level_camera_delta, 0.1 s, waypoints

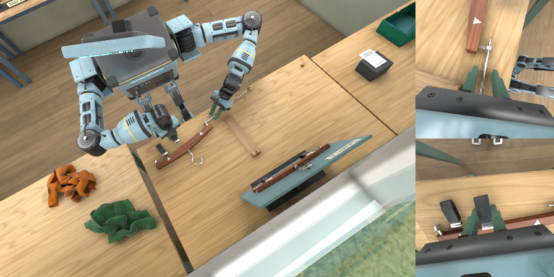R -302 1031 520, 0 100 0, 78 0 63, 26. L -95 1057 642, -51 76 -41, -63 0 78, 29. Base. Camera 1074, -11 90 43, 99 12 0

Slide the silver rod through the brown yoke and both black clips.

R502500501500500500475 L502499501 B500500500
